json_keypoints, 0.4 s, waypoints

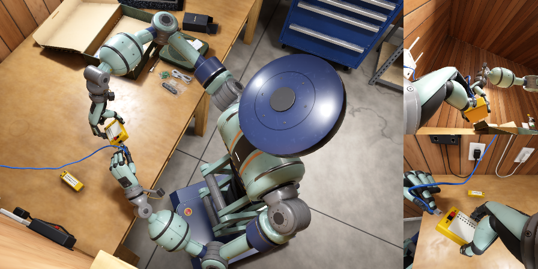R 482 -287 150, -42 20 -88, 89 25 -37, 60, tips 15 9 124, 24 84 125, 6 84 125, -10 43 56. L 465 -180 179, -17 -98 -12, -45 19 -87, 0, tips 16 -38 124, 16 -56 125, 7 -45 63, -10 -43 55. Camera 406 316 1142, -20 -42 -88, -94 35 4
{"right": {"points": [533.1, -310.8, 256.3, 446.4, -297.0, 165.2, 517.9, -276.7, 135.5], "thumb": [15.1, 9.1, 124.5], "index": [24.0, 84.3, 125.4], "middle": [6.2, 84.0, 125.2], "ring": [-9.8, 42.8, 55.8]}, "left": {"points": [486.2, -62.6, 193.2, 460.9, -178.0, 169.9, 470.0, -181.8, 187.3], "thumb": [15.9, -38.0, 123.9], "index": [16.1, -55.8, 125.0], "middle": [6.5, -45.0, 62.8], "ring": [-9.9, -43.2, 55.5]}}

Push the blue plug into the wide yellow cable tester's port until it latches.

{"right": {"points": [533.0, -310.8, 256.7, 452.9, -295.0, 162.9, 511.3, -278.4, 138.6], "thumb": [16.9, 40.9, 118.5], "index": [22.8, 67.5, 123.7], "middle": [5.6, 69.2, 122.3]}, "left": {"points": [489.0, -68.4, 192.5, 464.2, -183.3, 166.4, 472.3, -187.4, 184.2], "thumb": [19.9, -64.0, 111.9], "index": [21.9, -28.4, 110.6], "middle": [6.5, -45.0, 62.6], "ring": [-9.9, -43.2, 55.4]}}
